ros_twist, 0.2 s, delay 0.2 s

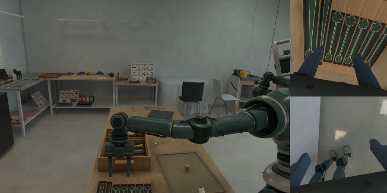R 372 -376 1164, 21 11 -97, -19 -97 -15, 110. L 290 776 1074, -17 11 -98, -51 -86 -1, 57. Base. Camera -350 1115 1577, 79 -56 -25, -57 -82 2

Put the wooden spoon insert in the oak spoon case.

right_twist: {linear: {x: 0.000, y: 0.000, z: 0.000}, angular: {x: 0.00, y: 0.00, z: 0.00}}
right_gripper: {position: 0.110}
left_twist: {linear: {x: -0.032, y: 0.020, z: -0.114}, angular: {x: 0.08, y: 0.17, z: 0.00}}
left_gripper: {position: 0.022}
cmd_vel: {linear: {x: 0.000, y: 0.000}, angular: {z: 0.00}}
